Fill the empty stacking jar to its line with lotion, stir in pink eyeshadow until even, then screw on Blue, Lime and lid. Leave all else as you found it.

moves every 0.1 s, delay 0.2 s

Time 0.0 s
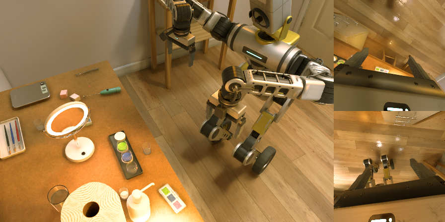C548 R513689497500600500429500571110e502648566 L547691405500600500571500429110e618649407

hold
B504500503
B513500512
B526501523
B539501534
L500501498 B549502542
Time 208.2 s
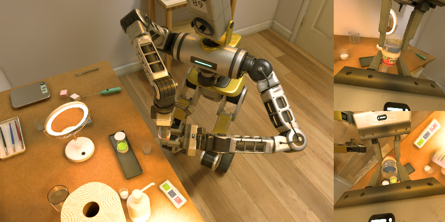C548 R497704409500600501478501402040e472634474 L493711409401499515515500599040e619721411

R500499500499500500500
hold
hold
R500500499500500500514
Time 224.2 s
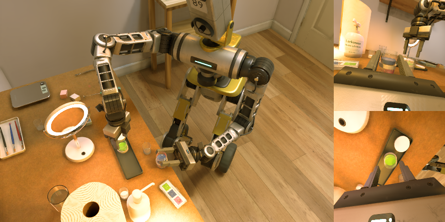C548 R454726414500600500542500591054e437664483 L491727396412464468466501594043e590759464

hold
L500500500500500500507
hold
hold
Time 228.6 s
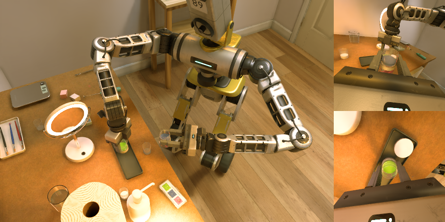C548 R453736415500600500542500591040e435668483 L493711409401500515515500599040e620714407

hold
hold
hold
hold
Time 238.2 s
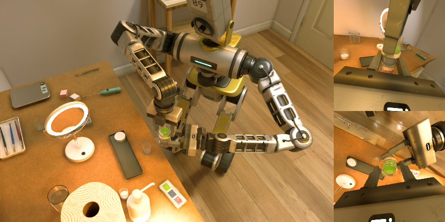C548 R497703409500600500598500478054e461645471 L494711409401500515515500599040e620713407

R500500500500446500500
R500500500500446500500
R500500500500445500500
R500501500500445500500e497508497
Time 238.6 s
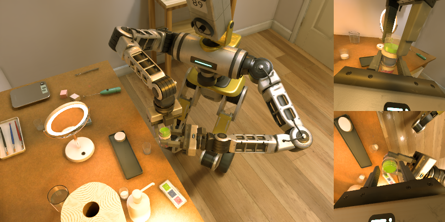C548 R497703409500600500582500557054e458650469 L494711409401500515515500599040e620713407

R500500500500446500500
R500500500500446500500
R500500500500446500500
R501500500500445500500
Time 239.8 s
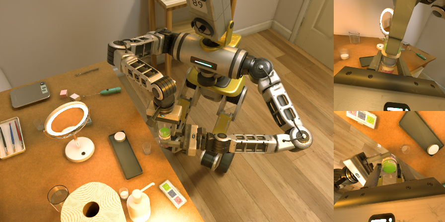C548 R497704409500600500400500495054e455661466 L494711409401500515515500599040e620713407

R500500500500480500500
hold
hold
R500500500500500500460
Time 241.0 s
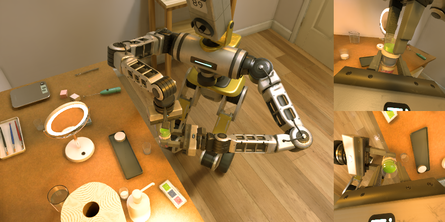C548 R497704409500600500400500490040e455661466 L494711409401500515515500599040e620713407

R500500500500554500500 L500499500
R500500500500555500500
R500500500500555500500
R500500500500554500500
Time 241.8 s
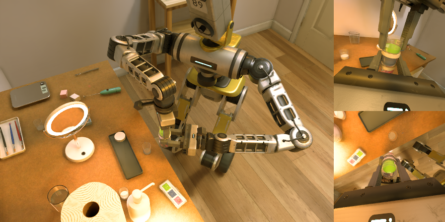C548 R497704409500600501508499600040e457654468 L494711409401500515515500599040e620713407

R500500500499555501500
R500500500500554501500e506488504 L500499500
R500500499500554501500
R500500499499554501500
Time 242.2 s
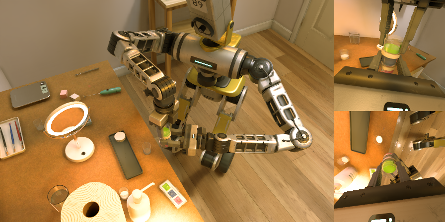C548 R497704409500600500572499569040e458649470 L494710409401500515515500599040e620713407

R500500500499554501500
R500500500500554500500
R500500500500555500500e509487504
R500500500500555501500
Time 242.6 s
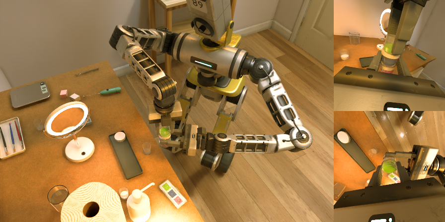C548 R497703409500600500600500495040e461645471 L493710409401500515515500599040e620713407

R500500500500554501500
R499500500500554500500 L500500500
R499500500500555500500
R499500499500543501500
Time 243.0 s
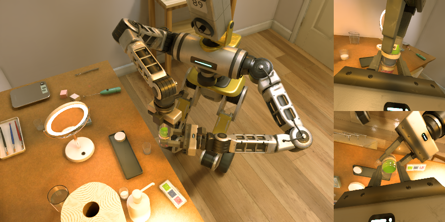C548 R497704409500600500564500423040e465640473 L493710409401500515515500599040e620713407

R501500500500522500500
hold
hold
R500501499500503500500
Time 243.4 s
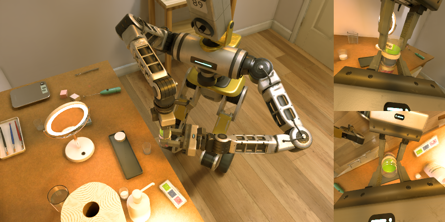C548 R497703409500600500523500403039e467638473 L494710409402500517517500598040e620713407

hold
hold
hold
L499500499500497501516
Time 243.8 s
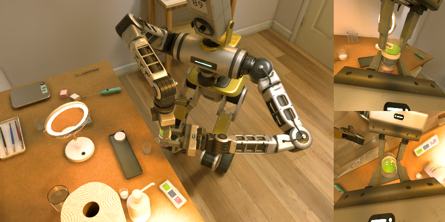C548 R497704409499600500523500403039e467638473 L494710409402500517517500598040e620714407

hold
R501500499
L500500499
R500499500500487500500 L501501499
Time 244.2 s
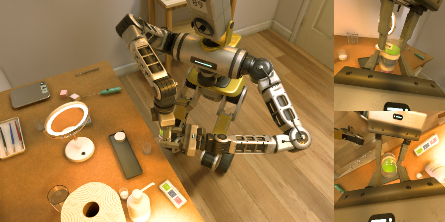C548 R497704409500600500520500402039e467638473 L493710409401499516516500599056e619714407

R500499500500466500500 L501504499
R500500500500451500500e492508497 L500505499
R500500500500447500500
R500500500500447500500
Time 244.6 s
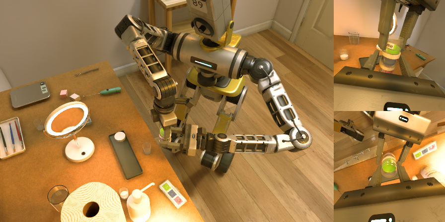C548 R497704408500600500560500420039e465640472 L494711409401499515515500599056e620715408

R500500500500446500500
R500506500500458500500
R500516501500480500500
R500521500
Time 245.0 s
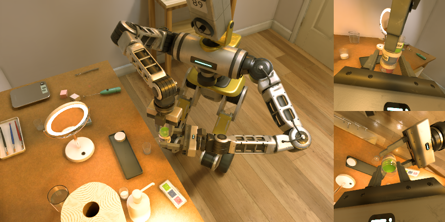C548 R497704408500600499597500476039e461645471 L493711409401499515515500599056e620715408

R500521500
R500515500
R500507500
hold
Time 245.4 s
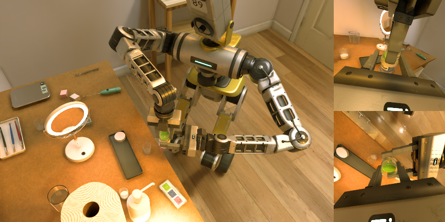C548 R497713409500600500599500486039e459648470 L493711409401499515515500599056e620715408

hold
L500500500500500499460
L500500500500500499460
L500500500500500500460
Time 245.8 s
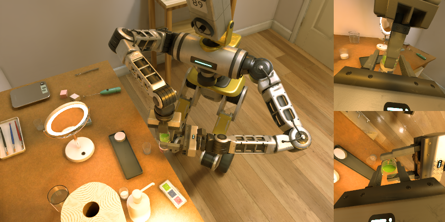C548 R497713409500600500599500486039e459649469 L493712409401499515515500599056e620714407

L500500499500500500490
L500500499500500500490
L500500499499500500490
hold
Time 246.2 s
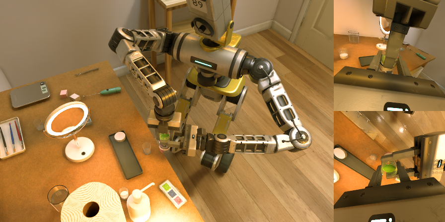C548 R497713408500600499599500485039e459649469 L493711409401500515515500599040e620714407

hold
hold
hold
R500500501501500500515
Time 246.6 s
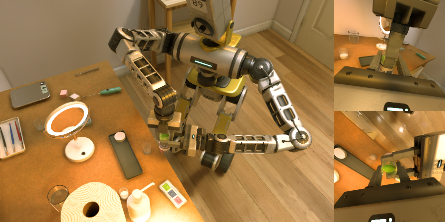C548 R497713408500600499599500485039e459649469 L493711409401500515515500599040e620714407

hold
hold
hold
R500495500
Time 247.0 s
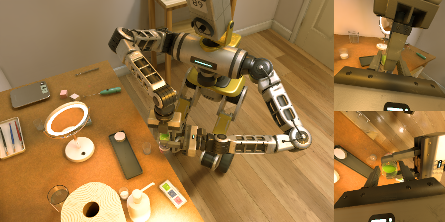C548 R497713409500600500599500485054e459649469 L493712409401500515515500599040e620714407

R500488500
R500477500
R499465500e507486506
R495466502500496500500e503487508
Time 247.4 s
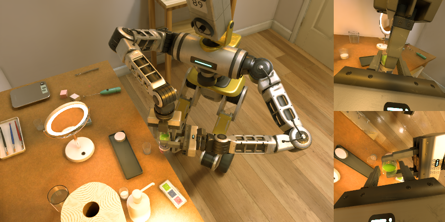C548 R497710409500600500599500485054e460647470 L493712409401500515515500599040e620714407

R487478505500489500500e494494509
R480490506500484500500e487500509
R478498507500482500500e484503510
R478502508501482500500
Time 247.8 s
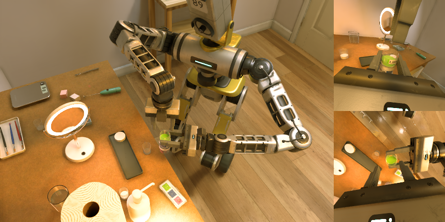C548 R492697410500600499600500500054e458643474 L493712409401500515515500599040e620714407

R477503509501482500500
R478503508500482500500
R478503508500482500500
R478504508500482500500
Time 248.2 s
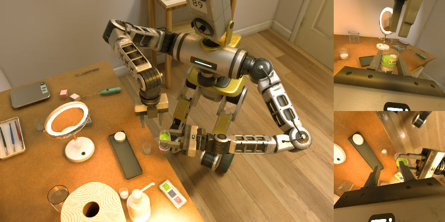C548 R482699414500600500596500527054e450646479 L493711409401500515515500599040e620714407

R478506508500481500500
R478510508500481500500
R479516507500482500500
R480520507500482500500
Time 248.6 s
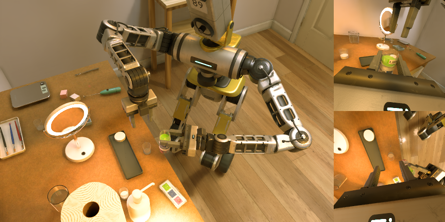C548 R473701417500600500586500550054e443650484 L493712409401500515515500599040e620714407

R480521507500482500500
R480521507500482501500
R480522507500482501500
R481522507500482500503e489510510
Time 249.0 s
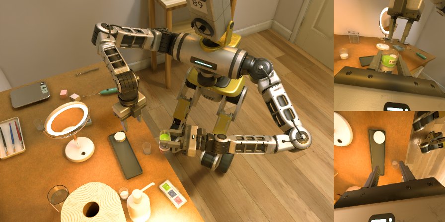C548 R464709420500600500569500572054e437656488 L493712409401500515515500599040e620714407

R480522507500482500500
R480522507500481500500
R480522508500481500500
R482519507500483500500
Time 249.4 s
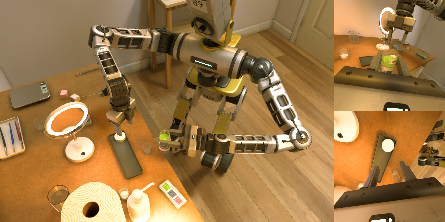C548 R456719423500600500546500589057e432661492 L494711409401500515515500599040e620714407

R486515505500487500500
R491511503500491500500
hold
hold
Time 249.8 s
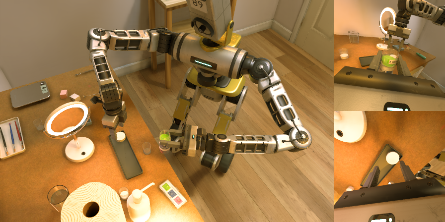C548 R448727426500600500523500597057e429666495 L493712409401500515515500599040e620714407

R500499500
hold
R500500500
hold
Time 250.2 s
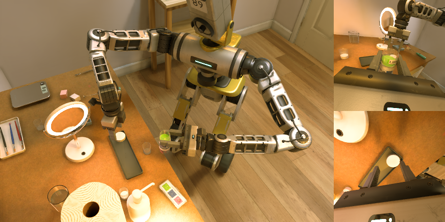C548 R448727426500600500523500597057e429666496 L493712409401500515515500599040e620714407

hold
R502504503
R503509506
R503515506
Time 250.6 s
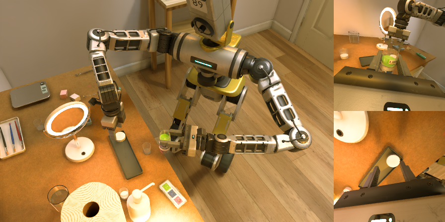C548 R448728426500600500523500597057e429666496 L493712409401500515515500599040e620714407

R503519505
R501518503
R500515501
R500508500
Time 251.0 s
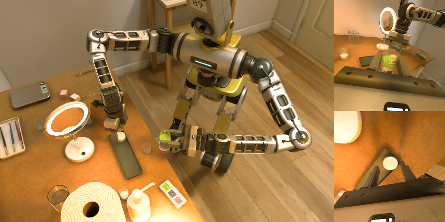C548 R449735429500600500523500597057e428669497 L493712409401500515515500599040e620714407

hold
hold
R500500500501500500460
R500500500501500500460
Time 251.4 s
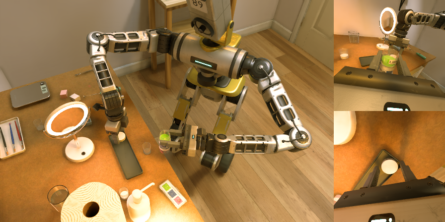C548 R449737429500600500523500597057e428670497 L493711409401500515515500599040e620714407

R500500500500500500460
R500500500499500500490
R500500500500500500490
R500500500500500500490
